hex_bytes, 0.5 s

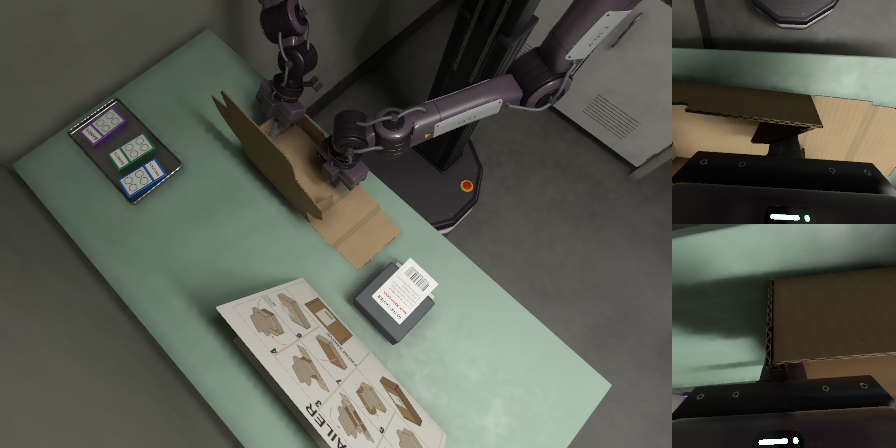R -152 877 538, -39 85 -36, 67 -1 -75, 9. L 12 879 420, -12 99 -1, 67 7 -74, 0. Base. Camera 902, 1 94 34, 100 -1 0

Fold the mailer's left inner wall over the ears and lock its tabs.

800800800800800800FFF7B6A7174F800800800FFF800800800
